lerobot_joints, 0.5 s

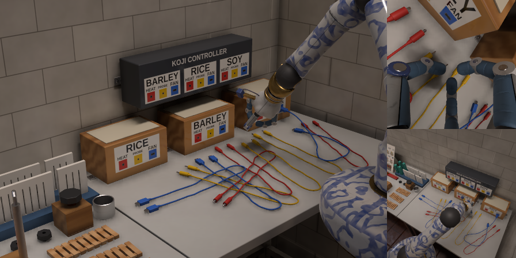R joints 37 44 32 109 57 -16 -8, 648 -110 875, 62 -8 -78, 19 -95 25, 20, tips 0 -18 133, 16 9 133, -16 9 133. Torso joints 532. Base. Camera -500 1107 1548, 70 -60 -38, -65 -76 -1
{"j1.pos": 36.9, "j2.pos": 44.4, "j3.pos": 32.0, "j4.pos": 109.2, "j5.pos": 57.0, "j6.pos": -15.9, "j7.pos": -7.7, "grip.pos": 14, "thumb_x.pos": 0.0, "thumb_y.pos": -18.1, "thumb_z.pos": 132.6, "index_x.pos": 15.6, "index_y.pos": 8.9, "index_z.pos": 132.5, "middle_x.pos": -15.6, "middle_y.pos": 9.3, "middle_z.pos": 133.1, "t1.pos": 532.2, "forward.pos": 0.0, "left.pos": 0.0, "turn_left.pos": 0.0}

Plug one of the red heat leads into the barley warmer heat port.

{"j1.pos": 13.3, "j2.pos": 49.7, "j3.pos": 25.4, "j4.pos": 100.3, "j5.pos": 84.6, "j6.pos": -29.1, "j7.pos": -14.9, "grip.pos": 14, "thumb_x.pos": 0.0, "thumb_y.pos": -17.6, "thumb_z.pos": 132.5, "index_x.pos": 15.7, "index_y.pos": 9.0, "index_z.pos": 132.4, "middle_x.pos": -15.7, "middle_y.pos": 9.4, "middle_z.pos": 133.0, "t1.pos": 532.6, "forward.pos": 0.1, "left.pos": 0.0, "turn_left.pos": 0.0}
